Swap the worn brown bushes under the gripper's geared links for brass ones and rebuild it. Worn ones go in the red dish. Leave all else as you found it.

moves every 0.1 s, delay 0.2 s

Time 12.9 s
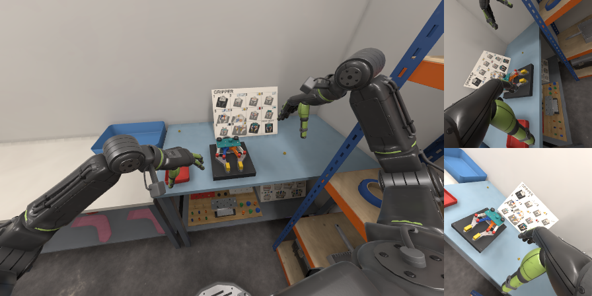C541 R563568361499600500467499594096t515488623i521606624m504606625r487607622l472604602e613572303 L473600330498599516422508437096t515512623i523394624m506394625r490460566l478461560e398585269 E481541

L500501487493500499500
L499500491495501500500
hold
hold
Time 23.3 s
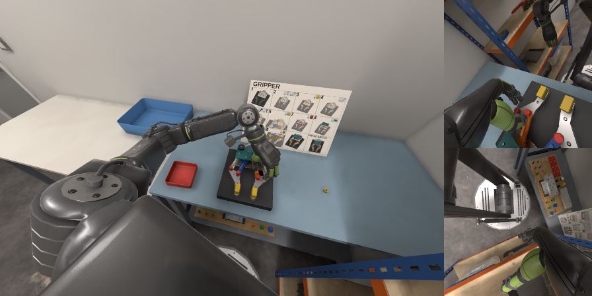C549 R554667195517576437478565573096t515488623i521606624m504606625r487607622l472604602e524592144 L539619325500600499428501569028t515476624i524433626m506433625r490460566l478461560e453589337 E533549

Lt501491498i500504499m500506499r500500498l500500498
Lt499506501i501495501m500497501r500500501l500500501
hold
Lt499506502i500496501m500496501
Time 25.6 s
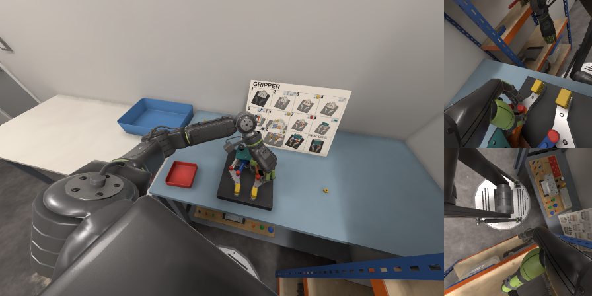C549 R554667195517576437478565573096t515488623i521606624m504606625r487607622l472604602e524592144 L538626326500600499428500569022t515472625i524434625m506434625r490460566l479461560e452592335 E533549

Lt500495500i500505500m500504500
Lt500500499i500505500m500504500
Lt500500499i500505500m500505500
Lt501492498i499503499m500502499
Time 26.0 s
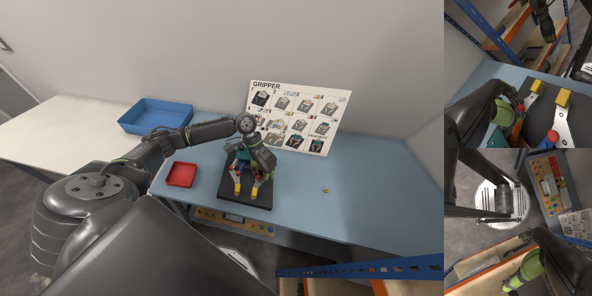C549 R554667195517576437478565573096t515488623i521606624m504606625r487607622l472604602e524592144 L538627326500600499428500569011t515466625i524441626m506440625r490460566l479461560e452592335 E533549

Lt502477493i498507497m500506497r500500498l500500498
Lt504466485i497512494m499511493r500500497l501500497
Lt504466484i497516493m499514492r500500497
L501498500m499515492r500500497l501499497
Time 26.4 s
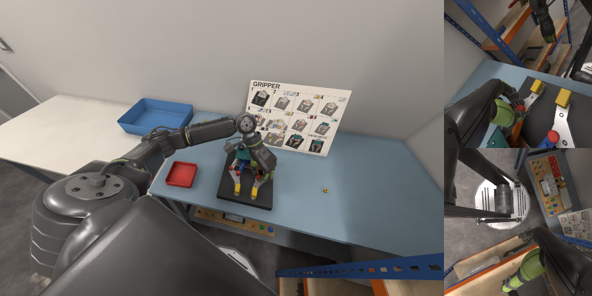C549 R554667195517576437478565573096t515488623i521606624m504606625r487607622l472604602e524592144 L538627326500600499428500569008t515465624i523443625m506441625r490460565l478461559e452592335 E533549

L501495500r500500497
L501491499r500500497l500500498
L501488499r500499497l500500498
L501489500t504472486i496518492l500499498
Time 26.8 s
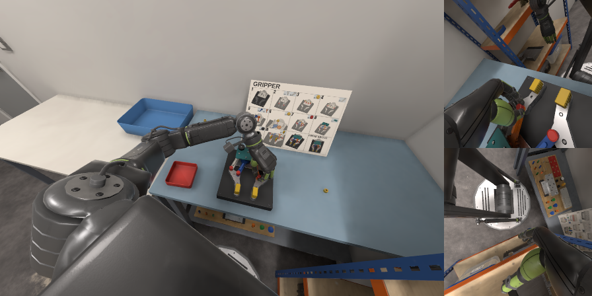C549 R554667195517576437478565573096t515488623i521606624m504606625r487607622l472604602e524592144 L538626326500600499428500569005t515462624i523443625m504442624r490460561l479460555e452591335 E533549

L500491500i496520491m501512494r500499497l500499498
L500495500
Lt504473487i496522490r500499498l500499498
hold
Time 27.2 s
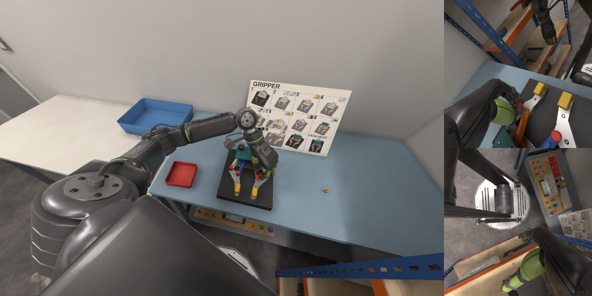C549 R554667195517576437478565573096t515488623i521606624m504606625r487607622l472604602e524592144 L538622326500600500428500569002t515459623i524440626m504444624r490459558l478459553e452590336 E533549

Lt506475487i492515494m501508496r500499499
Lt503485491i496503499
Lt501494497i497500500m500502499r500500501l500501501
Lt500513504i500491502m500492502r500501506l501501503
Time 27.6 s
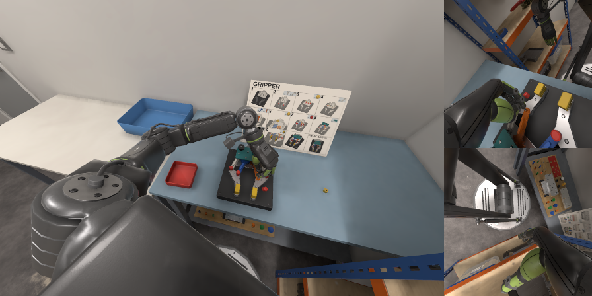C549 R554667195517576437478565573096t515488623i521606624m504606625r487607622l472604602e524592144 L538621326500600499428500569000t516445618i524452622m506449622r490458556l478458551e452590336 E533549

Lt499526506i501484503m501485504r500503506l501502507
Lt500527506i502484503m501486504r500501507l500501504
Lm501487504
Li499495501r500499503l500500502
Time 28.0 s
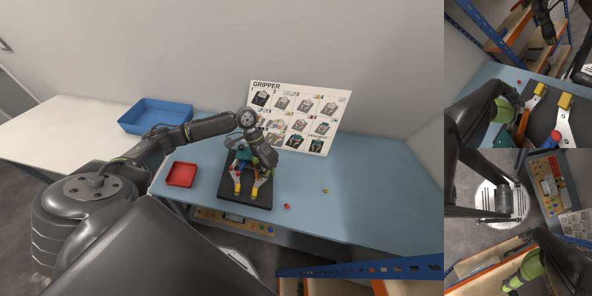C549 R554667195517576437478565573096t515488623i521606624m504606625r487607622l472604602e524592144 L538621326500600499428500569000t515447618i524447623m505446621r490460561l479460555e452590336 E533549

Lr500500502
hold
Ll501500501
hold
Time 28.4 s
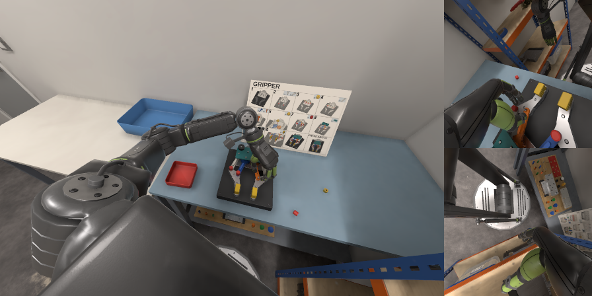C549 R554667195517576437478565573096t515488623i521606624m504606625r487607622l472604602e524592144 L538621326500600499428500569024t515472624i524433626m506433625r490460566l478461558e452590336 E533549

L500498500l500500501
L500496500
hold
hold
hold
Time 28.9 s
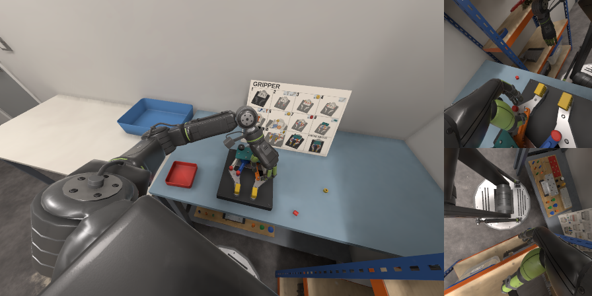C549 R554667195517576437478565573096t515488623i521606624m504606625r487607622l472604602e524592144 L538621326500600499428500569025t515473624i524433626m506433625r490460566l478461559e452589336 E533549

L501504500
L501508500
L501509499
L501508499
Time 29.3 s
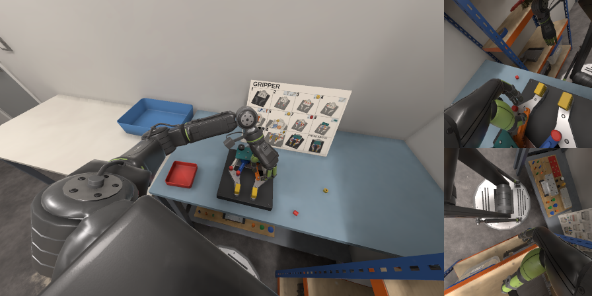C549 R554667195517576437478565573096t515488623i521606624m504606625r487607622l472604602e524592144 L538622326500600499428500569025t515473624i524433626m506433625r490460566l478461560e452590336 E533549

L500507500
L500506500
L500504500
L500503500t500496501i500507500m500505500
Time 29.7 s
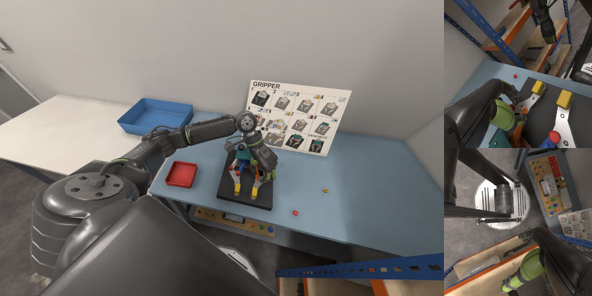C549 R554667195517576437478565573096t515488623i521606624m504606625r487607622l472604602e524592144 L538626326500600499428500569025t515473624i524433626m506433625r490460566l478461560e452591335 E533549

hold
Lt500495500i500508499m500505500
Lt500494499i500507499m500506499
Lt500494500i500506500m500505500
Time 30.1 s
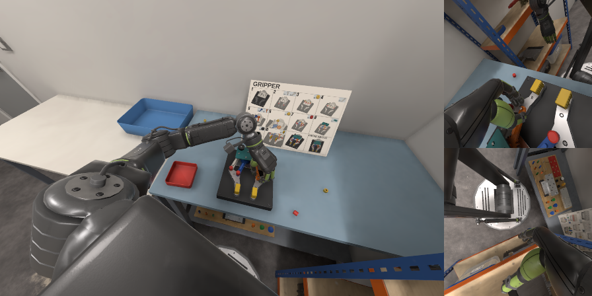C549 R554667195517576437478565573096t515488623i521606624m504606625r487607622l472604602e524592144 L538627326500600499428500569016t515470625i524439626m506438626r490460566l478461560e452592335 E533549

Li500505500m500505500
Lt499496500i500506500m500505500
Lt499494500m500505500
L501499500t500494500m500505500
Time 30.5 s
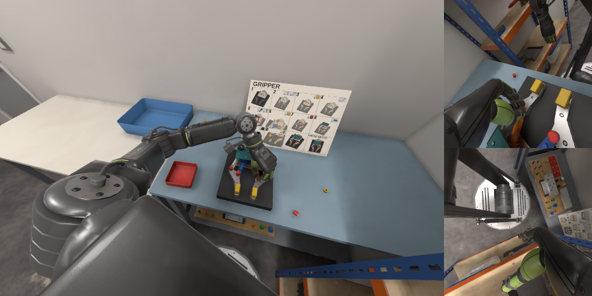C549 R554667195517576437478565573096t515488623i521606624m504606625r487607622l472604602e524592144 L538627326500600499428500569003t516463625i524446626m506444625r490460566l478461560e452592335 E533549

L501497500t500495498i499503499m500501499
L501494499500501500500t502482492i497509496m499506496r500500498l501500498
L501493499t504470484i495515493m499512492r500500497
L501493499t504472485l501500497
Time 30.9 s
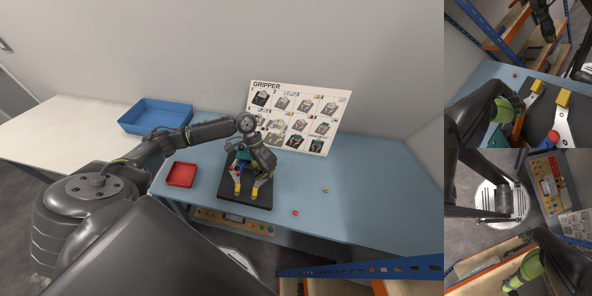C549 R554667195517576437478565573096t515488623i521606624m504606625r487607622l472604602e524592144 L538626326500600500428500570000t515457624i523453625m506449624r490460566l479461559e452591335 E533549

L500495500t504474486i495512494m500513493r500500497
L500496500t504477487i494509495m500512493r500500497l500500498
L500497501i494510494r500500497l500500498
Lt504478486m500511493r500500497l500500498
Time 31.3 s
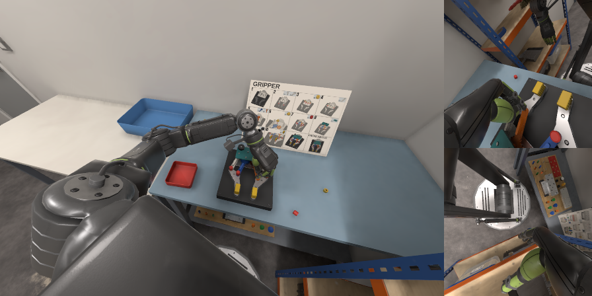C549 R554667195517576437478565573096t515488623i521606624m504606625r487607622l472604602e524592144 L538624326500600500428500570000t515449620i525455624m504452622r491460562l479461556e452591336 E533549

L500499500t504478486i494511494r500500497l500499498
Lt503481489i494510495m499509495r500499497l500499498
Lt501489494i497508497m499505498r499499497l500499498
Lt499496497i498504499m499501501r499499497l500499498
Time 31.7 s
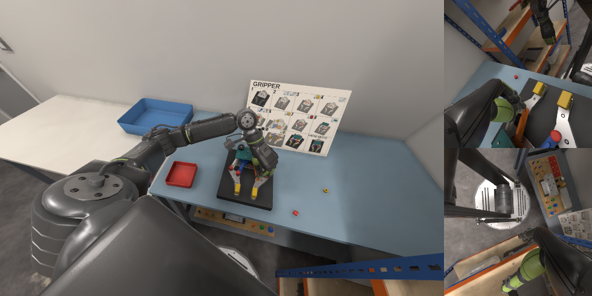C549 R554667195517576437478565573096t515488623i521606624m504606625r487607622l472604602e524592144 L538623326500600500428500570000t516447619i524453624m506454621r491460559l479460553e452590336 E533549

L501499500t497504500i498500500m499497502l500499498
Lt497509502i499498501m500495503r500499498l500499498
Li500498501r500498501l500500501
L500499500i501498501m500495503r500499503l501501502
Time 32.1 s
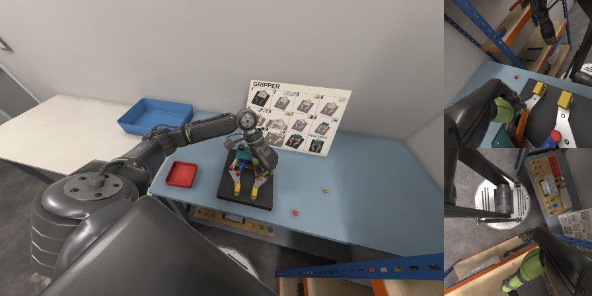C549 R554667195517576437478565573096t515488623i521606624m504606625r487607622l472604602e524592144 L538623326500600499428500570000t516449619i525452625m505454622r490459555l478458550e453590336 E533549

Lt497507502l501501503
Lr500501503
L500498500t496508501i501498500l500500502
L500496500
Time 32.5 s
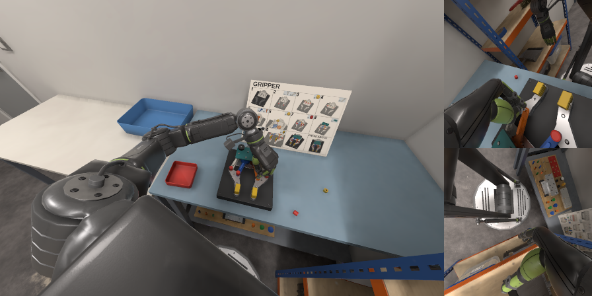C549 R554667195517576437478565573096t515488623i521606624m504606625r487607622l472604602e524592144 L538623326500600499428500570000t516449619i526451625m505454622r490458558l479459553e453590336 E533549

L500495500i502497501m499494504r500500501
L500496500t495507502
hold
Lt495507502
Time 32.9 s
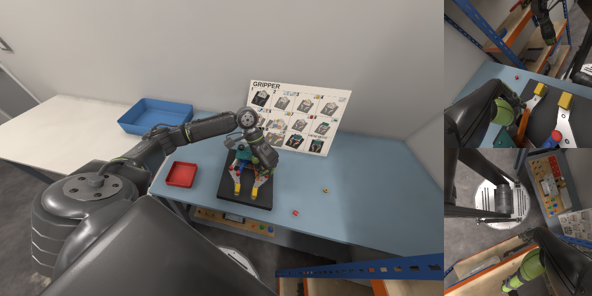C549 R554667195517576437478565573096t515488623i521606624m504606625r487607622l472604602e524592144 L538621326500600500428500570000t515451618i526451625m504455623r490459560l478459555e453590336 E533549

Lt495507501l501501500
hold
Li501500500m499495502
Lt496508502i500496501m500494502r500500501l500500501
Lt498513502i499489502m499489501r500501503l500501502
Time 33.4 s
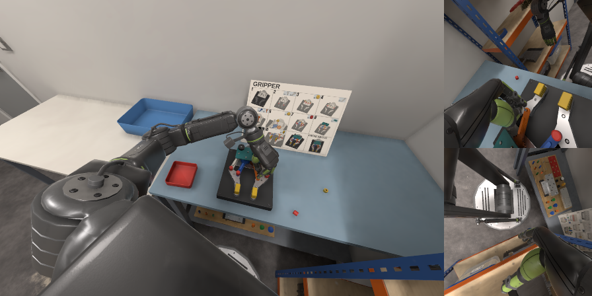C549 R554667195517576437478565573096t515488623i521606624m504606625r487607622l472604602e524592144 L538621326500600500428500570000t513456619i528449626m504450626r490459560l479460555e453590336 E533549

Lt500516502i500486501m500485500r500502504l501502503
Lt501512502i500485501m501488500l501501503
Lt502506502i500491499r500500502
Li498497498m502499499
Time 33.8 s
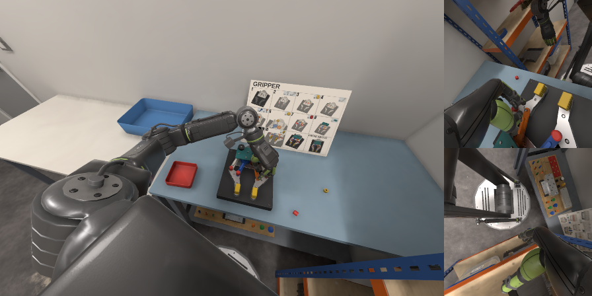C549 R554667195517576437478565573096t515488623i521606624m504606625r487607622l472604602e524592144 L538621326500600500428500570014t511468621i527441628m503438627r490460563l479461557e453590336 E533549

Lt502500501r500499501l500499501
Li498500499
L500498500
Lt501499501
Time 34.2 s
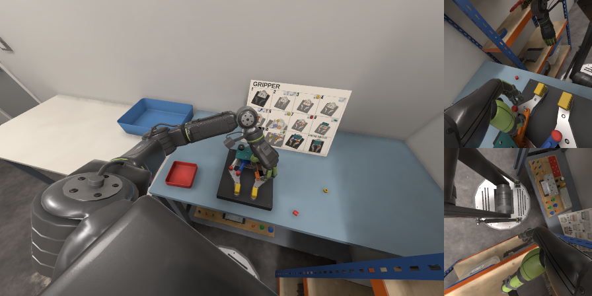C549 R554667195517576437478565573096t515488623i521606624m504606625r487607622l472604602e524592144 L538621326500600499428500570026t513474623i525433626m505433626r490460565l479461559e453590336 E533549

L501498500
hold
Lt501500501m501500500
hold
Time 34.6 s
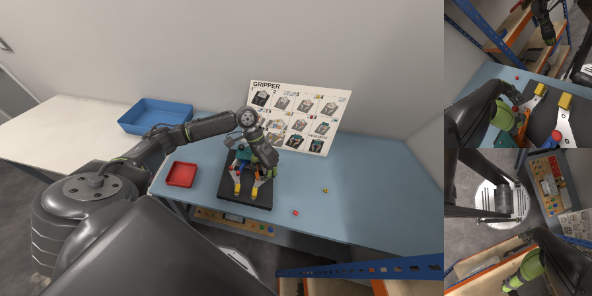C549 R554667195517576437478565573096t515488623i521606624m504606625r487607622l472604602e524592144 L538621326500600500428500570026t514474624i524433626m506433626r490459566l479461559e453590336 E533549

L500501500t501500500
L500507500
L499513500500499500500
L500513499
L500508500
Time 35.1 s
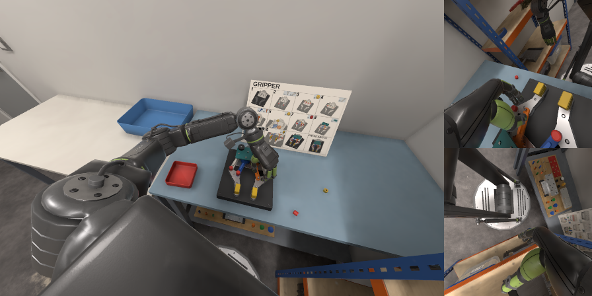C549 R554667195517576437478565573096t515488623i521606624m504606625r487607622l472604602e524592144 L538624326500600499428500569025t515473624i524433626m507433626r490459566l479461559e452591336 E533549

L500504500
L500503500t500495500i499506500m500506500
hold
Lt500495500i500507500m500506500
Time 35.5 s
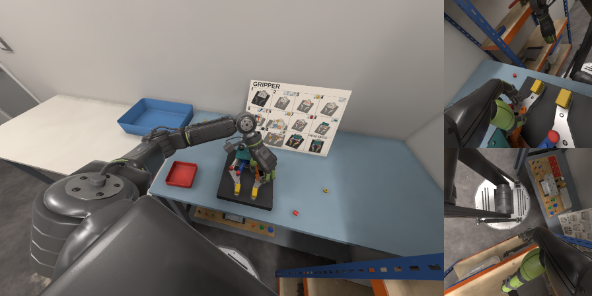C549 R554667195517576437478565573096t515488623i521606624m504606625r487607622l472604602e524592144 L538626326500600499428500569025t515473624i524433626m507433626r490459566l479461559e452592335 E533549

Lt500496500i500506500m500506500
Lt500496500i500506500m500506500
Lt500496500i500507500m500506500
Lt500496500i500507499m500506499
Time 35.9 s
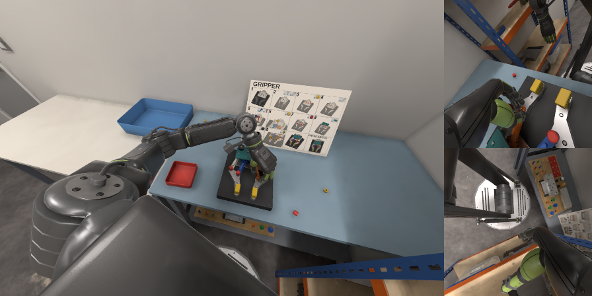C549 R554667195517576437478565573096t515488623i521606624m504606625r487607622l472604602e524592144 L538627326500600499428500569010t515467624i524442626m507442626r490459566l479461559e452592335 E533549

Lt500495500i500505499
Lt500495500m500503500
L500496500t500499500m500501500
L500494500t501487495i498506498m499506497r500500499l500500499
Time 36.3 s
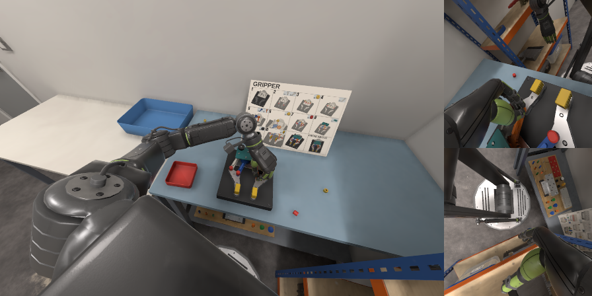C549 R554667195517576437478565573096t515488623i521606624m504606625r487607622l472604602e524592144 L538627326500600500428500569000t515462625i524449625m507448625r490459566l479461559e452592335 E533549

L501493500t502476489i497511495m499511493r500500497l500500497
L501494500t503474488i496513494m499512493
L500495500t503473486i496514493m498513493r500500497l501499497
L500496500t504470483i495516492m498514491r500500497l501499498
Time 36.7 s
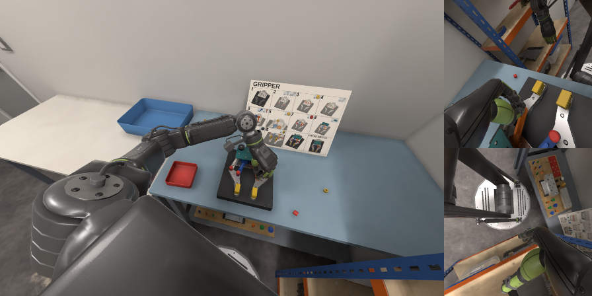C549 R554667195517576437478565573096t515488623i521606624m504606625r487607622l472604602e524592144 L538624326500600500428500569000t515457623i523451625m506452624r490459563l479461557e452591336 E533549

L500497500t506467480i497519490m500515490r500500497l501499498
Lt507464478i496521489m499516489r500500497l500500498
L500498500t506466478r500500497l500500498
Lt504472484i495516492m499513492l500500498
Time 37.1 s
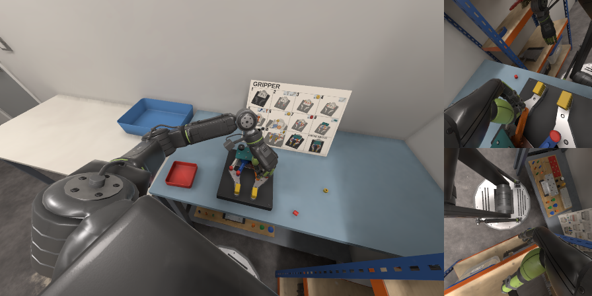C549 R554667195517576437478565573096t515488623i521606624m504606625r487607622l472604602e524592144 L538623326500600500428500569000t515454622i524451625m506453623r490459560l479460554e452591336 E533549

Lt502481489i496511495m498509495r500499497l500499498
Lt501488494i498507497m499505497l500499498
Lt499496497i499504498m497501499r499499497l500499498
L501499500t498503500i500500501m497497502l500499498
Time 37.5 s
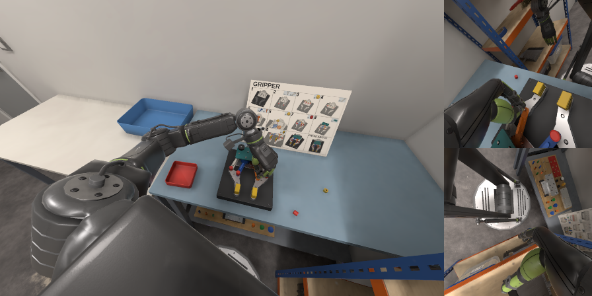C549 R554667195517576437478565573096t515488623i521606624m504606625r487607622l472604602e524592144 L538623326500600500428500569000t517454622i524450625m508453624r491459557l479459552e452591336 E533549

Lr499498500l500499500
Lt500502500r500499503l500501502
Lr500500504l501501503
Lt500501500r500501503l501501503
